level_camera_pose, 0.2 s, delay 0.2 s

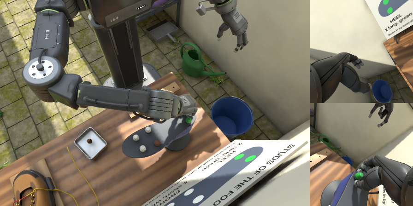R 64 669 295, -2 100 -2, 84 3 54, 19, tips 12 24 104, 20 55 106, 5 54 105, -9 34 54, -18 33 49. L 225 578 501, 0 100 -1, -76 0 65, 53, tips 13 -7 104, 20 -72 106, 5 -72 105, -8 -34 55, -18 -33 50. Base. Camera 864, -3 90 44, 100 4 0
R516667324498600498584503554019t500500500i500500500m500500500r500500500l500500500 L556644375500600499424500565053t500500500i500500500m500500500r500500500l500500500 B500500500

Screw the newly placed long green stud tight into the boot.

R516667324500600500565500576000t503528489i498485495m500487494r500501498l501501497 L557645375500600499424500565053r500499500
